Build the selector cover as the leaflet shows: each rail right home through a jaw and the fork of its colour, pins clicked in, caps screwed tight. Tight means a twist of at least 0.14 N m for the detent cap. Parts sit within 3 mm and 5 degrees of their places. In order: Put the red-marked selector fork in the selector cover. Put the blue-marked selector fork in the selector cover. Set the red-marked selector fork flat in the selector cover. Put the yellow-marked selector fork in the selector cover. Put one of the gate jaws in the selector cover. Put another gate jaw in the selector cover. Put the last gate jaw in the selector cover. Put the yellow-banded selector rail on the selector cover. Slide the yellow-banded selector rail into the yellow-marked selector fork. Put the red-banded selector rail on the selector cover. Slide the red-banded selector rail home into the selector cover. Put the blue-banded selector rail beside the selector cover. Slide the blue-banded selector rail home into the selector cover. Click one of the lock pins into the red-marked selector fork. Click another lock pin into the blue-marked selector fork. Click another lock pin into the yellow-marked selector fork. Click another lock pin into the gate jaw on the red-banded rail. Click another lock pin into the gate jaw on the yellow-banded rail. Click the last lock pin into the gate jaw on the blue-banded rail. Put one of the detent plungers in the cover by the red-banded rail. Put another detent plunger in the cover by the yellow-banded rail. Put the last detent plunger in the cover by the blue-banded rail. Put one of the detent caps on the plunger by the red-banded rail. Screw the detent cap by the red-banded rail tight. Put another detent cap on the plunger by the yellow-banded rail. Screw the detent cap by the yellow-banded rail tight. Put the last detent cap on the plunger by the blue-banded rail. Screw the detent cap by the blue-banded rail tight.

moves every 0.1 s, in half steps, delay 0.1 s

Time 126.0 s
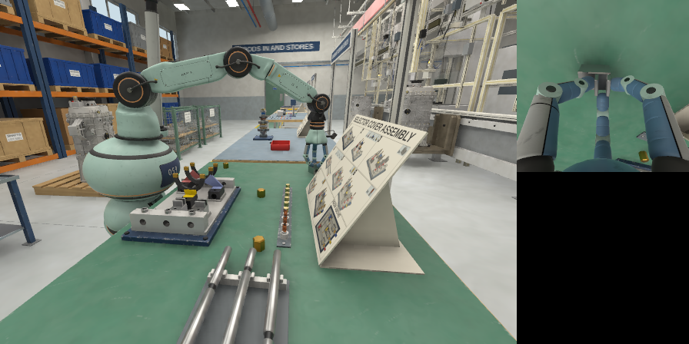C517 R560568501499600500486500401018t500481645i515510645m488507644e482470489

R500490498t500506498i493494497
R500474498m503500499
R496454496502496498500i494493497
R481434483502488498500
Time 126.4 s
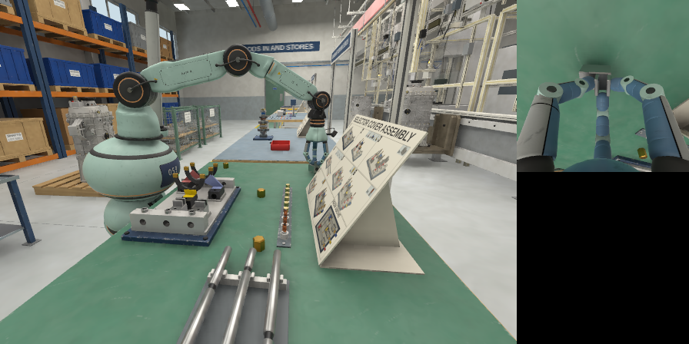C517 R560563501500600500488500401017t500481646i514510646m489506643e481466489

R459422465500476500500t500508497i492492495m505499498
R432430442500460502500t500509496i490491494m507498497
R410446425502446502500t500510496
R399460415502438500500
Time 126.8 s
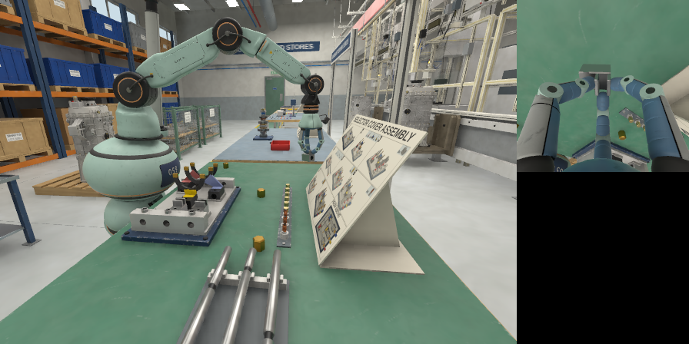C517 R547549489500600501515501401016t500481646i515510646m490506643e472443482

R397470413502436500500
R397472411502436502500m506499498
R397472411502436502500
R397472411502438502500
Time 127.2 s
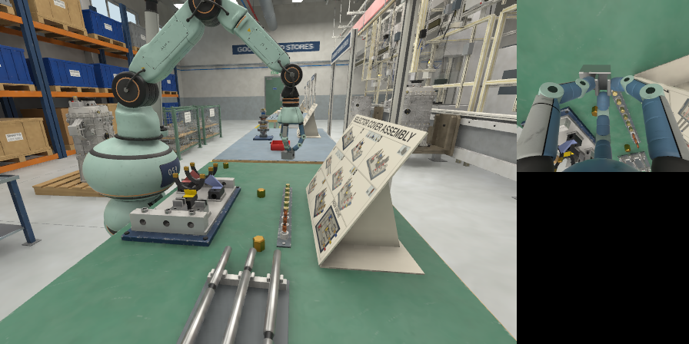C517 R524543470501600503559502420016t500482646i515510646m490506643e457425472

R399472413502438500500i489490493
R397472413500436500500
R397472411500436500500
R397474411502438500500
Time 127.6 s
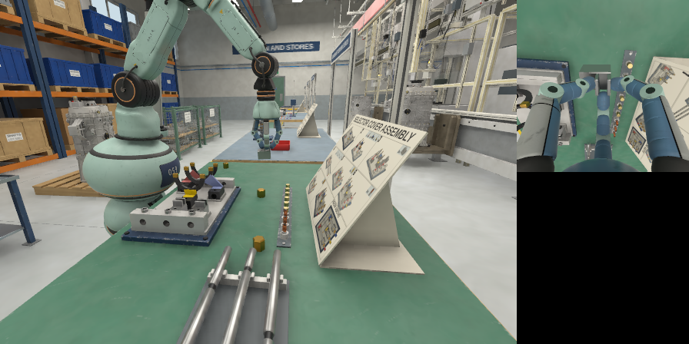C517 R502537451501600504589501455016t500482646i515510646m490506644e442414465

R397474411502438500500
R399472413500438500500
R397472411500436500500
R397474411500436498500
